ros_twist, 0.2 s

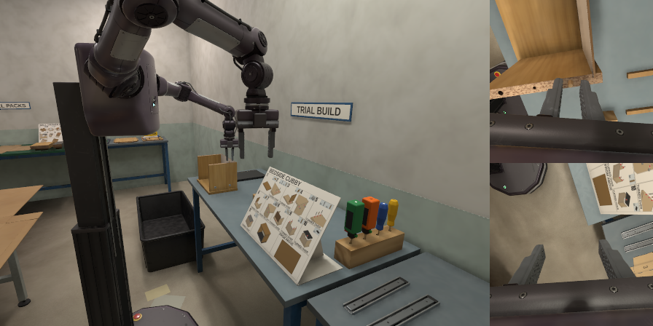R 447 -288 412, 0 0 -100, 100 0 0, 70. L 459 534 209, 0 0 -100, 100 0 0, 22. Base. Camera 301 -958 556, 16 96 -24, 99 -17 0

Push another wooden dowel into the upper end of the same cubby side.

right_twist: {linear: {x: -0.002, y: 0.001, z: 0.001}, angular: {x: 0.00, y: 0.00, z: 0.00}}
right_gripper: {position: 0.070}
left_twist: {linear: {x: -0.002, y: -0.003, z: 0.035}, angular: {x: 0.00, y: 0.00, z: 0.00}}
left_gripper: {position: 0.022}
cmd_vel: {linear: {x: 0.000, y: 0.000}, angular: {z: 0.00}}
